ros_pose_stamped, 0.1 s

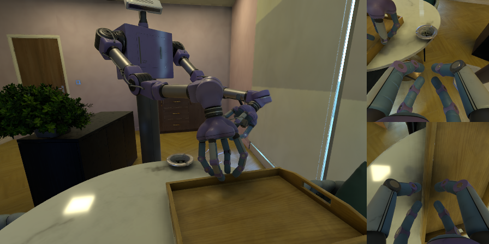R 805 -214 796, 30 -9 -95, 30 -94 18, 50, tips 0 -35 178, 35 0 179, 0 35 179, -35 0 179. L 656 34 838, -21 -79 -57, -79 -21 58, 30, tips 0 25 179, 25 0 179, 0 -25 179, -25 0 179. Camera 1083 -641 1081, -72 66 -23, 68 73 -3
right_pose: {position: {x: 0.8048, y: -0.2137, z: 0.7959}, orientation: {x: 0.973, y: 0.164, z: 0.145, w: 0.070}}
right_gripper: {position: 0.0497}
right_thumb: {thumb_x: 0.0000, thumb_y: -0.0346, thumb_z: 0.1785}
right_index: {index_x: 0.0345, index_y: 0.0000, index_z: 0.1787}
right_middle: {middle_x: 0.0000, middle_y: 0.0347, middle_z: 0.1788}
right_ring: {ring_x: -0.0347, ring_y: 0.0000, ring_z: 0.1788}
left_pose: {position: {x: 0.6561, y: 0.0344, z: 0.8380}, orientation: {x: 0.768, y: -0.442, z: 0.121, w: 0.447}}
left_gripper: {position: 0.0301}
left_thumb: {thumb_x: 0.0000, thumb_y: 0.0251, thumb_z: 0.1789}
left_index: {index_x: 0.0246, index_y: 0.0001, index_z: 0.1785}
left_middle: {middle_x: 0.0001, middle_y: -0.0246, middle_z: 0.1785}
left_ring: {ring_x: -0.0251, ring_y: 0.0001, ring_z: 0.1786}

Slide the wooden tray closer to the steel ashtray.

right_pose: {position: {x: 0.8041, y: -0.2134, z: 0.7810}, orientation: {x: 0.956, y: 0.246, z: 0.141, w: 0.082}}
right_thumb: {thumb_x: 0.0000, thumb_y: -0.0345, thumb_z: 0.1783}
right_index: {index_x: 0.0349, index_y: 0.0000, index_z: 0.1789}
right_middle: {middle_x: 0.0000, middle_y: 0.0350, middle_z: 0.1789}
right_ring: {ring_x: -0.0350, ring_y: 0.0000, ring_z: 0.1789}
left_pose: {position: {x: 0.6561, y: 0.0342, z: 0.8381}, orientation: {x: 0.768, y: -0.442, z: 0.121, w: 0.447}}
left_gripper: {position: 0.0304}
left_thumb: {thumb_x: 0.0000, thumb_y: 0.0249, thumb_z: 0.1789}
left_index: {index_x: 0.0250, index_y: 0.0000, index_z: 0.1793}
left_middle: {middle_x: 0.0001, middle_y: -0.0250, middle_z: 0.1793}
left_ring: {ring_x: -0.0251, ring_y: 0.0000, ring_z: 0.1793}
